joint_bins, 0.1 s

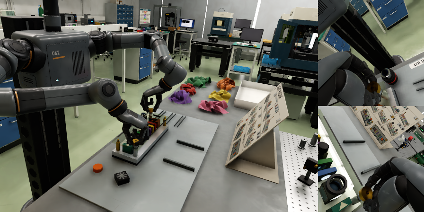R joints 50 69 -59 127 51 -57 43, 543 -113 107, 1 -1 -100, 85 53 0, 12, tips 14 31 122, 25 67 126, 6 52 120, -14 43 56. L joints 81 63 -80 104 129 -93 -112, 457 166 107, 0 0 -100, 97 24 0, 16, tips 18 -31 123, 25 -66 125, 6 -61 124, -14 -43 56. Torso joints 656. Base. Camera 888 -692 545, -38 83 -40, 89 44 7

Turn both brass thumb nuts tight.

128 128 128 128 128 128 128 39 128 126 128 128 130 128 128 129 129 128 128 128 128 128 128 128 128 128 128 2 128 128 128 128 128 128 128 128 128 128 128 128 128 128 128 128
